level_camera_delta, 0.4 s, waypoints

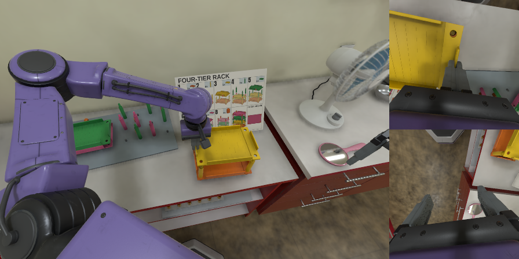R 366 319 132, 0 100 0, -49 0 87, 94. L 3 524 349, 0 100 0, -99 0 -13, 3. Base. Head 27 51. Camera 691, 0 78 63, 100 0 0

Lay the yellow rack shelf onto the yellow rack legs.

R500500500 L502510501500500498497 B500500500
